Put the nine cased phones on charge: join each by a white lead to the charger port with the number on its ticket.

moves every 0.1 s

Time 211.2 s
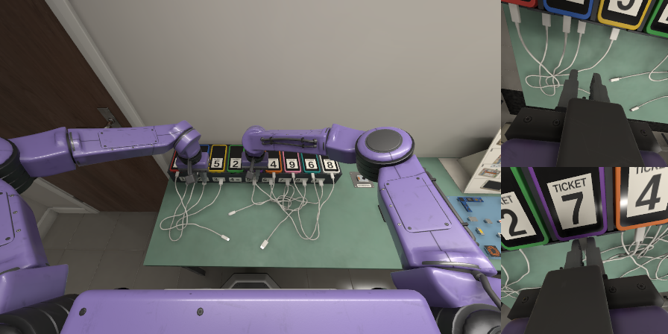C555 R504665354500600498600500499011e567575312 L455649341500600499600500499022e393563293 E500555

hold
hold
R500500499500500500510 L490500500
R500498499500500500507 L478500500
R501490499 L461500500
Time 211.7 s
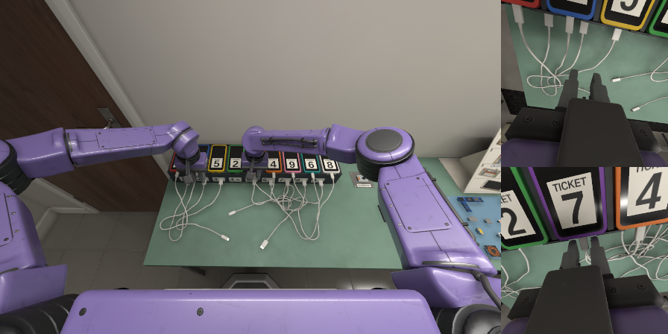C555 R504665354500600498600500499020e567575312 L452649341500600499600500499022e392563292 E500555

R501481498500497500500 L451500500
R502479490500488500503 L452500500
R503484481500477500506e517491498 L461500500
R504491474500469500500e520495497 L476499500
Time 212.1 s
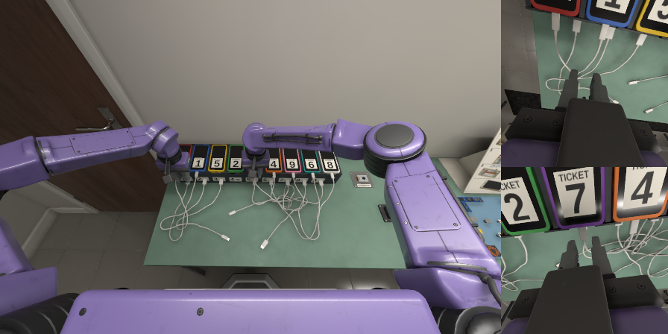C555 R505659352500600499600500510024e571571312 L438649341501600499600499499022e385563285 E500555

R505496470500465500503e520499497 L488500500
R505499469500464500500e518500497
R505500469500463500503e517502497 L499500500
R505501469499463500500e515502497
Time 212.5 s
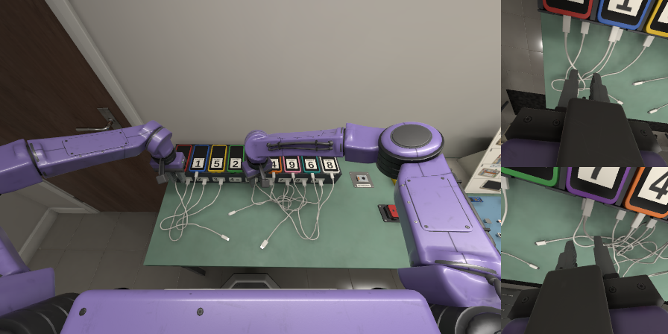C555 R506659342501600500588500547030e577571311 L435650341500600499600500499022e383563283 E500555

R504500469499463500503e514502497
R505500469500464500500e516503496
R505500469500464500503
R505501469500464500500
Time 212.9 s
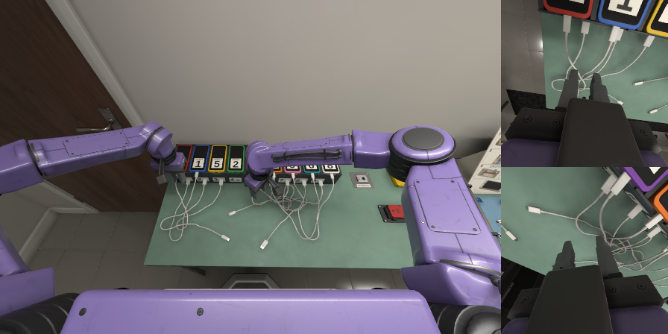C555 R508659332501600500562500578036e582572310 L435650341500600499600500499022e383563283 E500555

R505500470500464500500
R505500469500464500500e513504497
R505500469500464500506e512505496
R505500469500464500500e511506496
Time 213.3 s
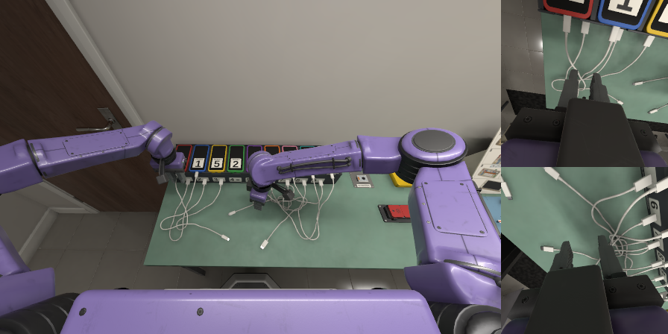C555 R510659322501600500527500596042e586573309 L435650341500600499600500499022e383563283 E500555

R505500469500464500500e510505496
R504500469500464500500e508503497
R504500469499464500505e507504497
R504501469499464500500e507504497
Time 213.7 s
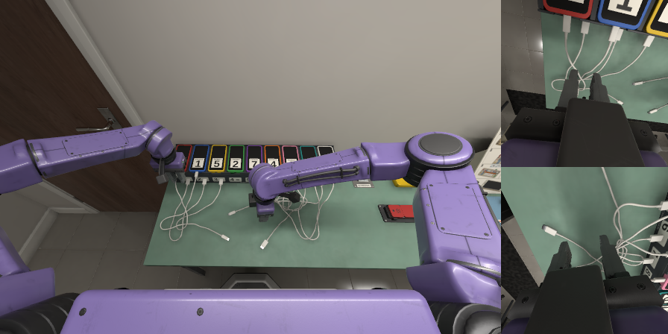C555 R511659313500600501487499599047e589574307 L435650341500600499600500499022e383563283 E500555

R505501469499464500503e506505497
R505504469500464500500e506508497
R505509470500464500500e505509498
R505517470500464500500e502515498
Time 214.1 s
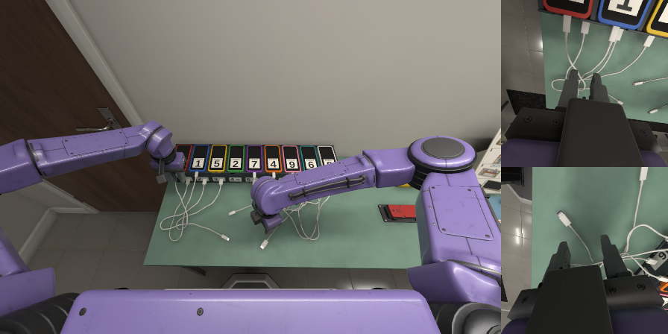C555 R513660303500600500449500586050e591576306 L435649341500600499600500499022e383563283 E500555

R505525471499466500500e500520498
R504529476500472500500e499522498
R503529482500480500500e498521498
R501520490500489500500
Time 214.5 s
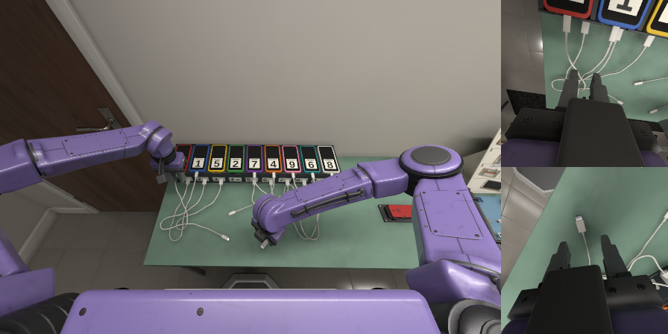C555 R514668295500600500423500564050e591582306 L435650341500600499600500499022e383563283 E500555

hold
R500504499
hold
hold
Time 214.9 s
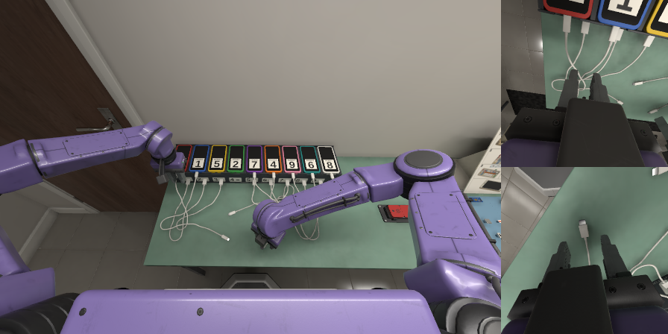C555 R514671294500600500421500561050e591584306 L435650341500600499600500499022e383563283 E500555

hold
R501508500500500500475
R502517501
R502527502
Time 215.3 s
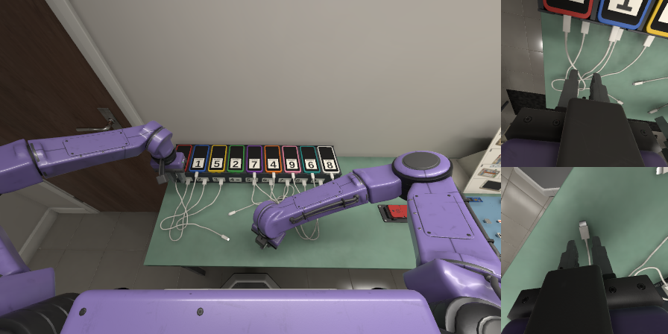C555 R514674294500600500421500561025e591585306 L435650341500600499600500499022e383563283 E500555

R503531503e500520496
R502530502
R502525501
R500516500500501501500
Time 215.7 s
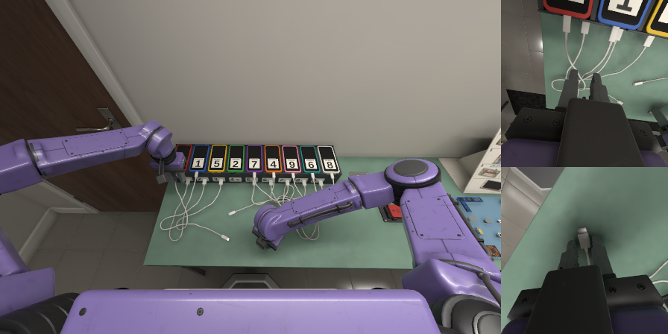C555 R515683295500600500421500561025e590591305 L435650341500600499600500499022e383563283 E500555

hold
hold
hold
hold
R500500500500500500475
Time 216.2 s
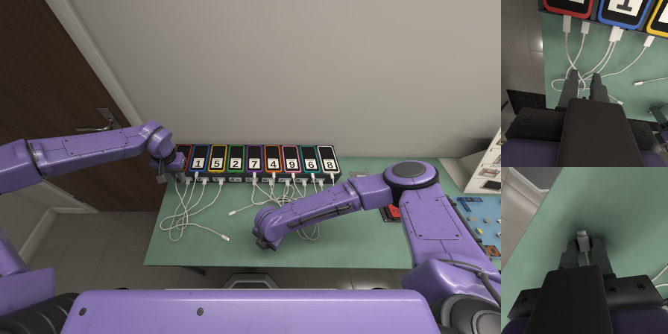C555 R515684294499600500421500562025e590592304 L435650341500600499600500499022e383563283 E500555

hold
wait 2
R500496500
R500491500
R500483500
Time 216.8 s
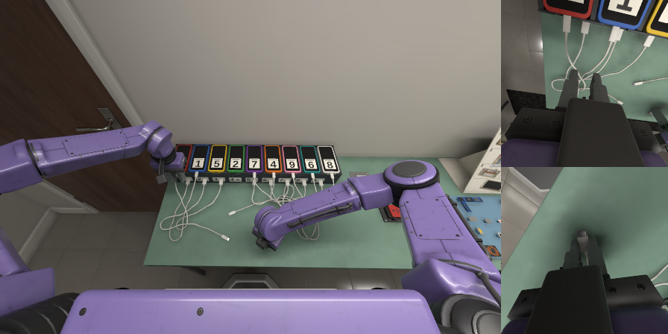C555 R515684294500600500421500562015e590591304 L435650341500600499600500499022e383563283 E500555

R501475500
R501473499e504483502
R501475500500500499500e504487501
R500482499
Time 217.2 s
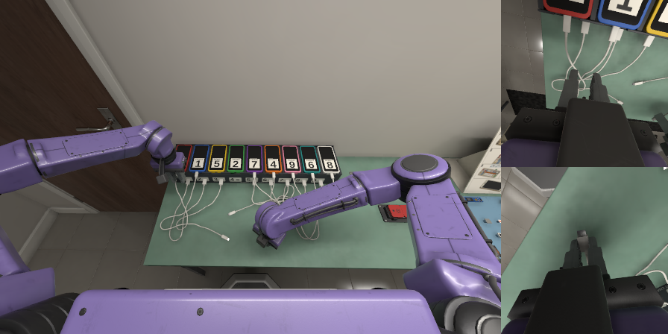C555 R515676294499600500421500562015e591587305 L435650341500600499600500499022e383563283 E500555

hold
hold
hold
hold
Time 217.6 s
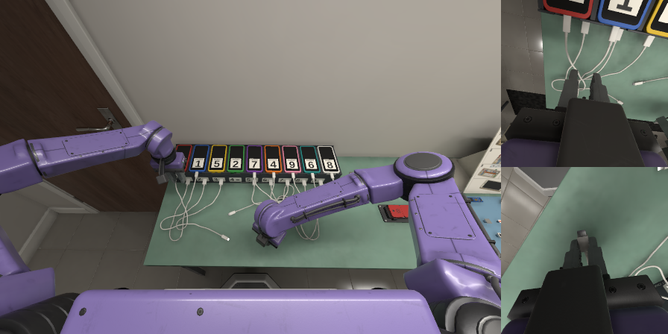C555 R515673294500600500421500562015e591586305 L435650341500600499600500499022e383563283 E500555

R499490503500503500500
R497479506500507500500
R494466511500515500500
R492462516500522500500e497475504
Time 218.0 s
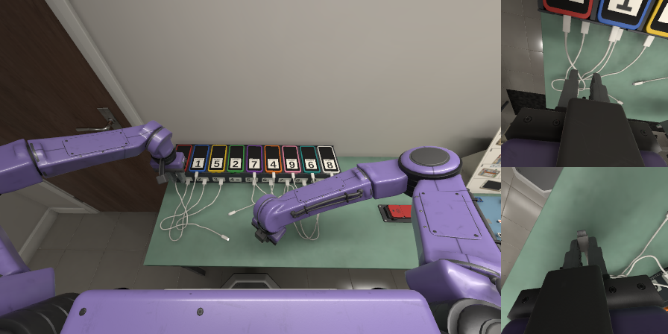C555 R514667297500600500427500569015e591582306 L435650341500600499600500499022e383563283 E500555

R489467520500528500500e496479504
R487477523500532500500e493487504
R486487525500534500500 Le499500499
R486494526500535500500
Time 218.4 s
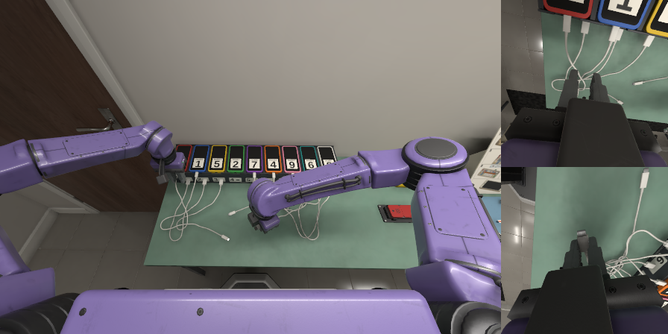C555 R510659304500600500455500590015e589576307 L435650341500600499600500499022e383563283 E500555

R486498526500535500500
R486499526500535500500
R486500526500535501500
R486500526501535501500e484496505
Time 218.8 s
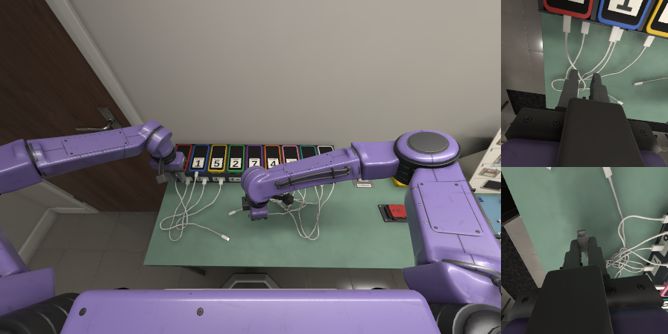C555 R505659312500600500493500600015e584574309 L435649341500600499600500499022e383563283 E500555

R486500526501535501500e484499504
R486500526500535500500e484498505
R486500526500535500500e483497505
R487500525500535500500e483496504
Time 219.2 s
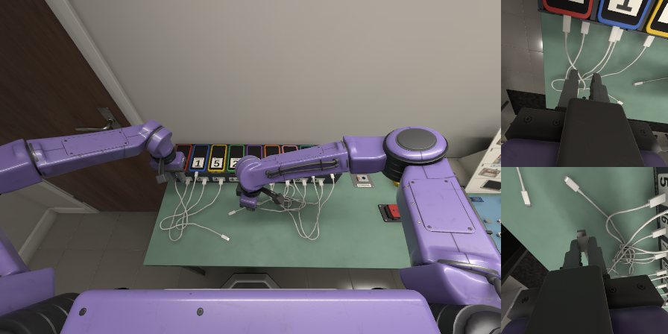C555 R501659320500600500532500595015e579573310 L435649341500600499600500499022e383563283 E500555

R486499526501535500500e483497504
R486499525500535500500e483498504
R486499526501535501500e482498503
R486500525500535501500e480499503
